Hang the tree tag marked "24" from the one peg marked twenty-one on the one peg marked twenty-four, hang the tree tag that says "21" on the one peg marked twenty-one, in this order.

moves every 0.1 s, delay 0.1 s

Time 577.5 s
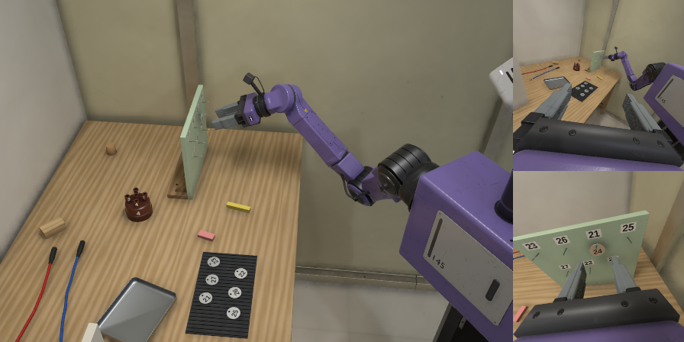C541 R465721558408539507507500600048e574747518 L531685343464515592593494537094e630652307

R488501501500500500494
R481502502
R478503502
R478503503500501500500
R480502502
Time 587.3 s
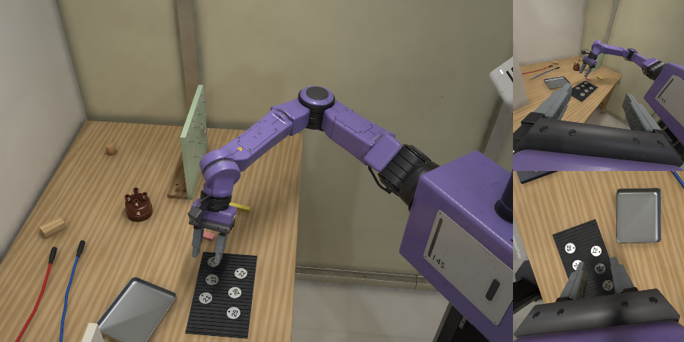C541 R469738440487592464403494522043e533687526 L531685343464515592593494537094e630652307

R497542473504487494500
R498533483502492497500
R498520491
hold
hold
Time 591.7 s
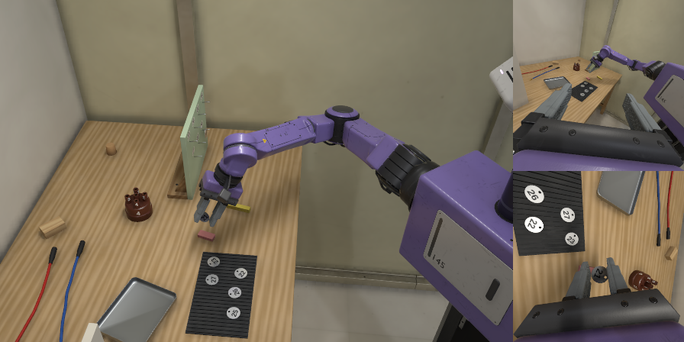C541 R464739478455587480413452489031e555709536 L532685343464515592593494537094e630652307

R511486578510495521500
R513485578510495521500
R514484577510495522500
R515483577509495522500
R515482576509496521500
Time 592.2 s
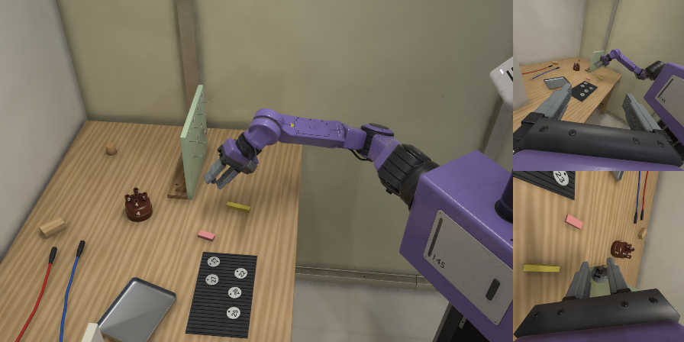C541 R467734504435574484429433478031e580723536 L532685343464515592593494537094e630652307

R514481576509496521500
R513480575509495521500
R509478574509495521500
R504477572509495521500
R492480561508496520500
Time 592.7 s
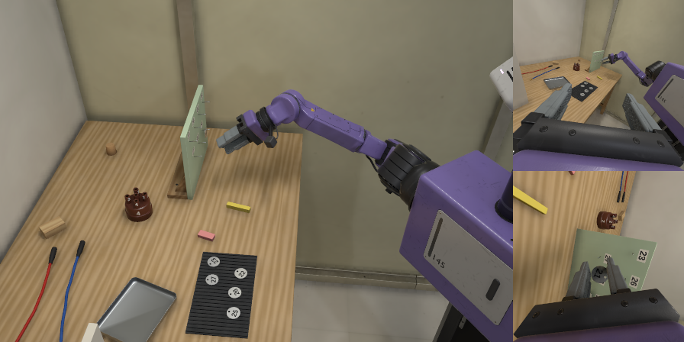C541 R471727534417554486453419466032e593732530 L532685343464515592593494537094e630652307

R480485547507497517500
R474491529505498512500
R475496516
R483499506
hold
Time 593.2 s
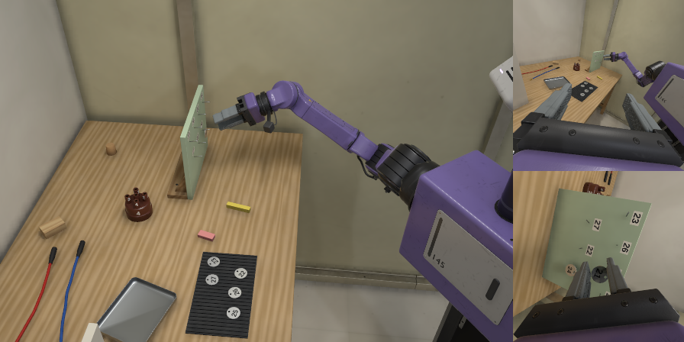C541 R465720554407535485475414456032e586735529 L531685343464515592593494537094e630652307

hold
hold
hold
R498499500
R497499501
R495499501
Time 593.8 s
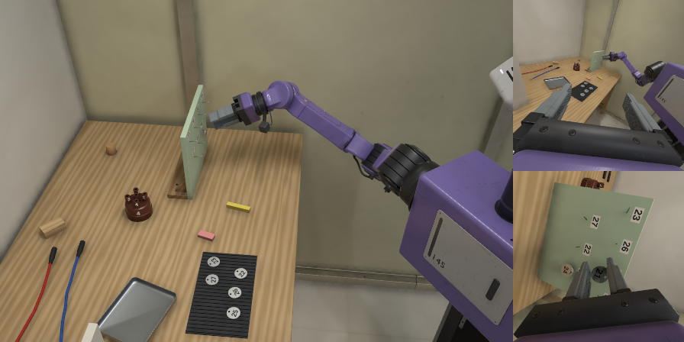C541 R463720555407534485475414456032e584734529 L532685343464515592593494537094e630652307

R495500501e497496504
R494501501
R494501501
R494501501
R494501500
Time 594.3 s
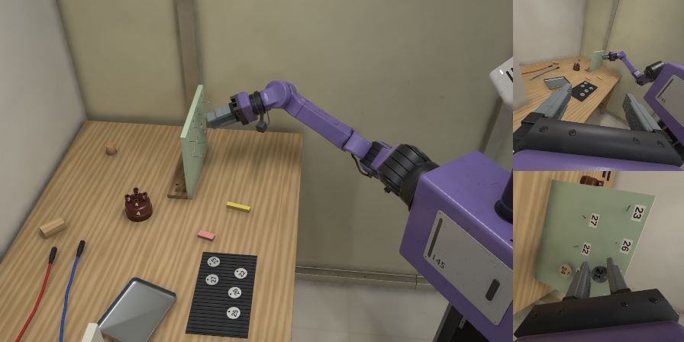C541 R461720555407534485475414456032e582733530 L532685343464515592593494537094e630652307

R494501500
R494501500
R493501501
R493501501
R493501501
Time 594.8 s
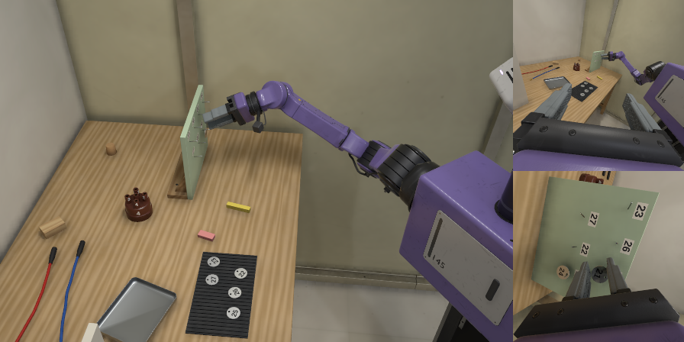C541 R458721555407534485475414456032e580733531 L532685343464515592593494537094e630652307

R494501500
R496501500
hold
hold
hold
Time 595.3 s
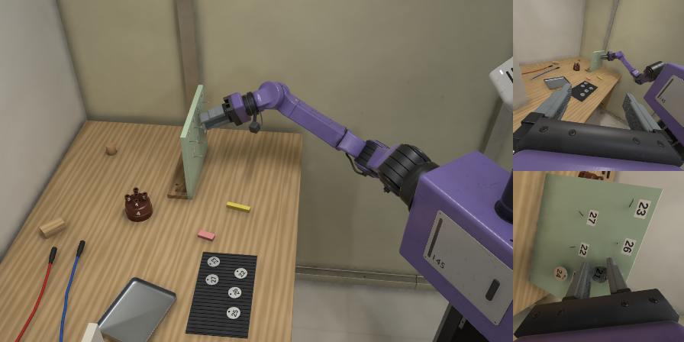C541 R456721555407534485475414456032e578733531 L532685343464515592593494537094e630652307

R500500500500500500515
hold
hold
hold
R501499500
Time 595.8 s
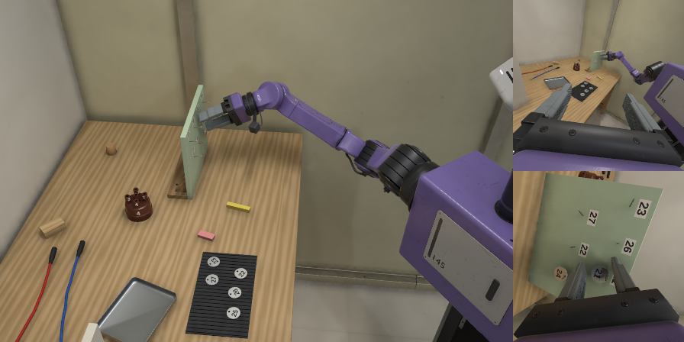C541 R456721555407534485475414456047e578733531 L532685343464515592593494537094e630652307

R507498499
R516497499
R530495497
R542493496
R551491495e540506490
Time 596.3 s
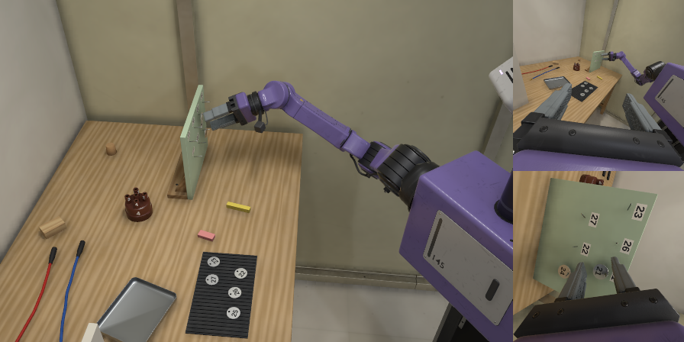C541 R460721555407534486475414456047e581734530 L531685343464515592593493537094e630652307

R553490495e541505489
R545491495e535503490
R534494496e526502492
R521496498
hold
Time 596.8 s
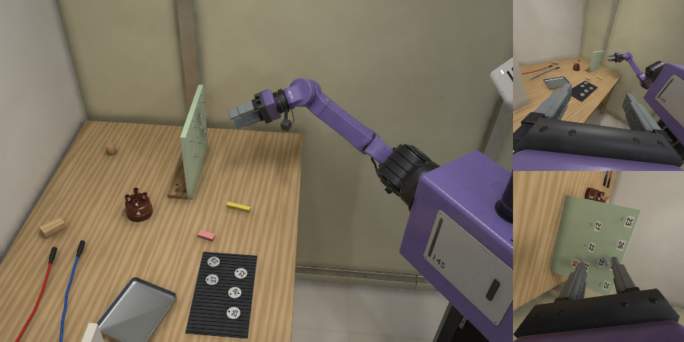C541 R479717554407534486475414456047e596736526 L532685343464515592593494537094e630652307

R504499499
hold
hold
hold
hold
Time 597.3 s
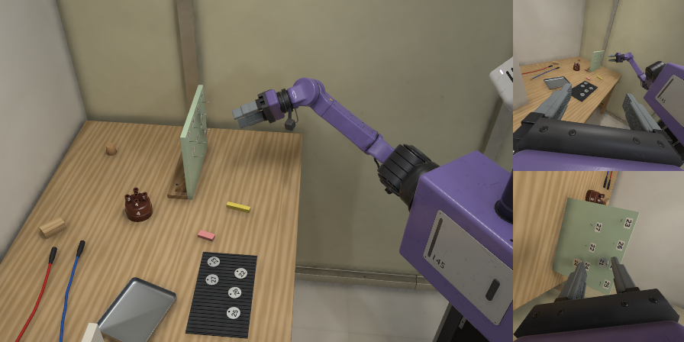C541 R480717553407534485475414456047e598736526 L532685343464515592593494537094e630652307

hold
hold
hold
hold
hold
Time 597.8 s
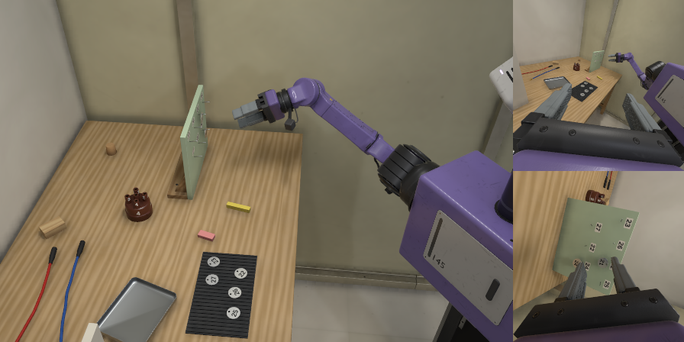C541 R480717553407534485475414456047e598736526 L532685343464515592593494537094e630652307

done
